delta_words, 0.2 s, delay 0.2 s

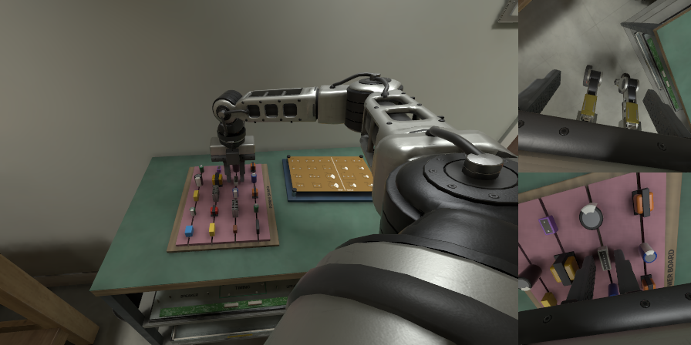R -67 419 485, 0 100 0, 100 0 7, 26. L -339 254 51, 0 100 0, 64 0 77, 110. Base. Head -50 40. Camera 1275, 0 64 77, 100 0 0

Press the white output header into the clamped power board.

R down 5 tipaway 0 L right 0 B500500500
